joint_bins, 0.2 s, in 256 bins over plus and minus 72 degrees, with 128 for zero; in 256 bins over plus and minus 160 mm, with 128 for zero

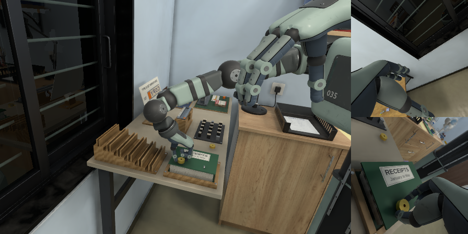R joints 82 -1 10 23 -49 -100 -125, 511 -142 888, 0 1 -100, -100 1 0, 12, tips 13 22 105, 13 57 105, 6 37 62, -8 34 55. L joints 155 45 55 108 70 -14 -30, 493 242 1245, 0 0 -100, -100 0 0, 81, tips 13 10 103, 18 -89 104, 3 -89 105, -11 -90 102. Torso joints 804. Base. Camera 661 472 1315, -17 -90 -40, -99 15 8

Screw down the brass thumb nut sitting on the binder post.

128 129 129 129 129 129 129 0 129 135 126 129 121 126 128 128 126 128 128 126 128 128 128 128 128 128 128 255 128 128 128 128 128 128 128 128 128 128 128 128 128 128 128 128
